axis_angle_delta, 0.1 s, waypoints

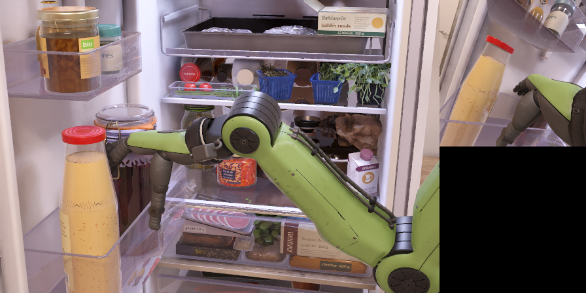R 580 -257 145, 47 0 -88, 82 -36 44, 96, tips 15 -12 123, 21 106 124, 4 106 125, -12 107 122. Camera 275 517 480, 20 -93 -30, -98 -21 0

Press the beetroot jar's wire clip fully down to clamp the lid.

position: -5.3 1.2 2.8; rotation: -0.09 0.98 -0.20 5.5; index: 0.0 0.0 0.0; ring: 0.0 0.0 0.0
